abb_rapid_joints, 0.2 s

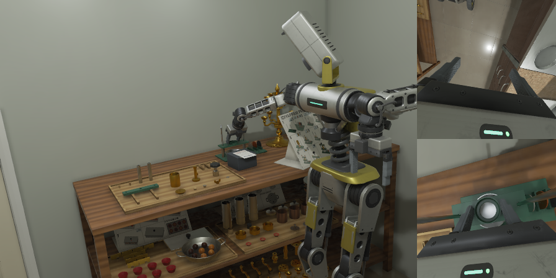R joints 108 129 -122 94 -137 60 74, 112 -736 97, 0 -56 -83, -100 1 0, 59. L joints 33 114 -30 118 110 -86 15, 286 442 299, 0 0 -100, 0 100 0, 110. Torso joints 485. Base. Camera 1155 1269 774, -39 -88 -28, -90 43 -9
T_ROB_R: MoveAbsJ [107.6,129.5,-121.5,94.1,-137.3,59.7,74.2], vmax, fine, tool0;
T_ROB_R: g_MoveTo 58.7;
T_ROB_L: MoveAbsJ [33.1,114.1,-29.6,118.3,110.3,-85.6,14.8], vmax, fine, tool0;
T_ROB_L: g_MoveTo 110.0;
Set_torso [485.3];
Set_base [0.0,0.0,0.0];

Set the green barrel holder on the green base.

T_ROB_R: MoveAbsJ [107.7,129.4,-121.6,94.0,-137.3,59.6,74.2], vmax, fine, tool0;
T_ROB_R: g_MoveTo 73.0;
Set_base [0.1,0.0,0.0];
